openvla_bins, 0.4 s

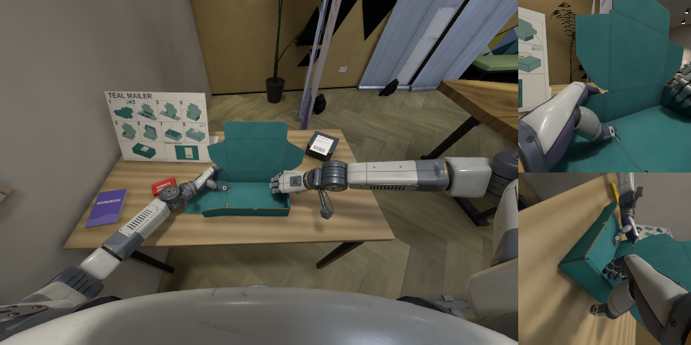R 103 68 666, -1 23 97, -100 -2 0, 67, tips 15 5 125, 21 88 125, 4 86 126, -13 88 122, -28 89 109. L -129 31 728, 81 22 54, -14 97 -17, 41, tips 16 -19 124, 22 -74 125, 4 -75 125, -13 -75 121, -28 -77 109. Base. Head 0 52. Camera 1400, 0 -62 -79

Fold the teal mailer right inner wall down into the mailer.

129 117 109 78 130 127 186 128 128 128 128 129 128 128 128 128 128 128 128 128 128 128 128 128 128 128 128 128 124 128 128 128 128 128 128 128 128 128 128 128 128 128 128 128 128 128 128 128 128
